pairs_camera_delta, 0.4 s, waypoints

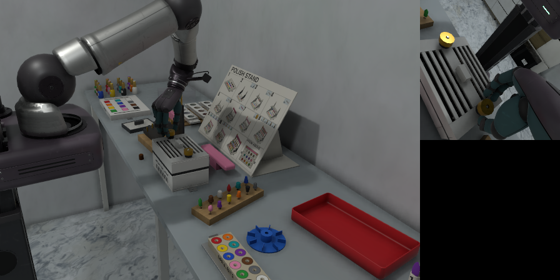R -130 -32 1241, -1 91 40, -55 33 -77, 33, tips 14 23 124, 24 71 125, 6 70 125, -10 42 60, -22 40 55. Base. Camera 599, 1 -92 -40

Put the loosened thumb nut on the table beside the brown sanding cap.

position x=+0 y=+0 z=+0 rotation rx=-0.4 ry=+26.8 rz=+11.8 grip=-2 thumb thumb_x=+1 thumb_y=+1 thumb_z=+0 index index_x=+0 index_y=-1 index_z=+0 middle middle_x=+0 middle_y=+0 middle_z=+0 ring ring_x=+0 ring_y=-2 ring_z=+4 little little_x=+1 little_y=-1 little_z=+5
